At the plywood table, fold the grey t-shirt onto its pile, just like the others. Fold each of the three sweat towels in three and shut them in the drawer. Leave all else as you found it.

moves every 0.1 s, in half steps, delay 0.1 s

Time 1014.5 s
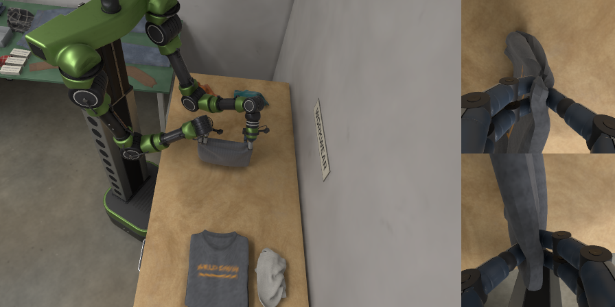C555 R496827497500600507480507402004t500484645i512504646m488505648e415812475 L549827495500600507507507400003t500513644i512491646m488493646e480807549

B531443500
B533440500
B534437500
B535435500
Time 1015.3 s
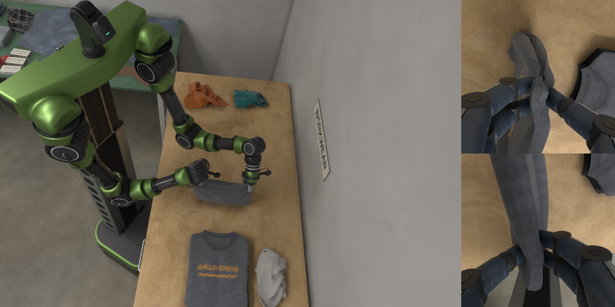C555 R494827439500600507480507402004t500484645i512504646m488505648e413812417 L547827436500600507507507400003t500513644i512491646m488493647e478807492

B534439500
B532441500
B530444500
B528449500
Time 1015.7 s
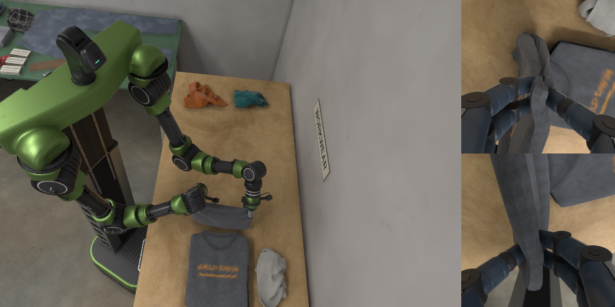C555 R493827410500600507480507402004t500484645i512504646m488505648e412812388 L546827407500600507507507400003t500513644i512491646m488493647e477807462

B525454500
B522459500
B519465500
B516471500
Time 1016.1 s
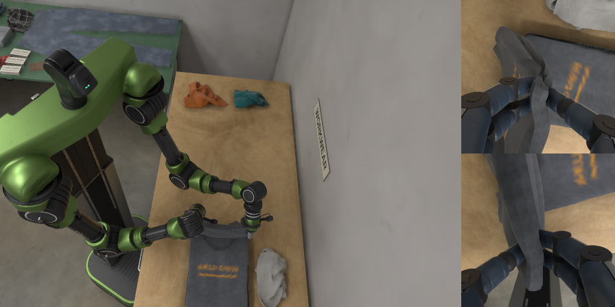C555 R492827388500600507480507402004t500484645i512504646m488505648e411812366 L545827385500600507507507401003t500513644i512491646m488493647e476807440

B512478500
B508485500
B504492500
hold
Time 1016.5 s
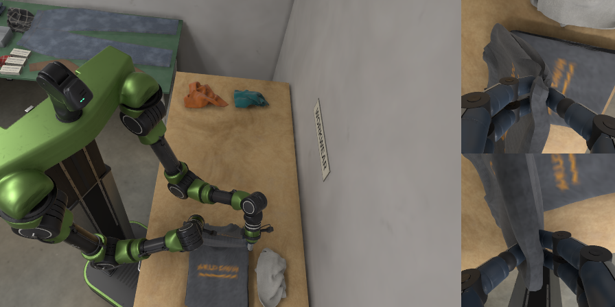C555 R491827378500600508480507402004t500484645i512504646m488505648e411812354 L545827376500600507507507401003t500513644i512491646m488493647e475807429

hold
hold
hold
hold
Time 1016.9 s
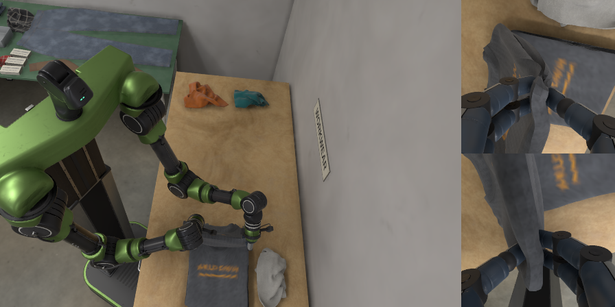C555 R491827379500600507480507402004t500484645i512504646m488505648e411812354 L545827377500600507507507400003t500513644i512491646m488493647e475807428

hold
hold
hold
hold
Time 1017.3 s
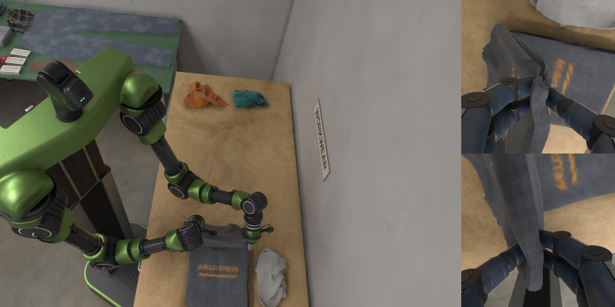C555 R492827379500600507480507402004t500484645i512504646m488505648e411812354 L545827376500600507507507400003t500513644i512491646m488493647e475807428

hold
hold
hold
hold
hold
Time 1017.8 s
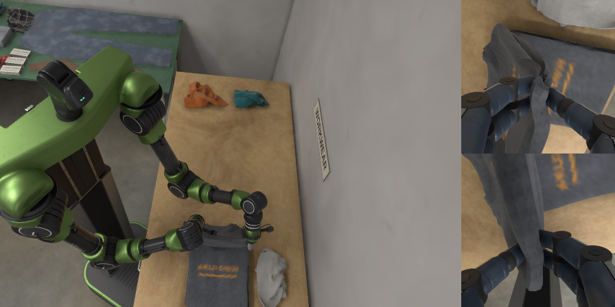C555 R492827379500600507480507402004t500484645i512504646m488505648e411812354 L545827376500600507507507400003t500513644i512491646m488493647e475807428

hold
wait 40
R499502496 L499502496
R498508490 L498508490
R501520480498500501500 L501518480498500501500
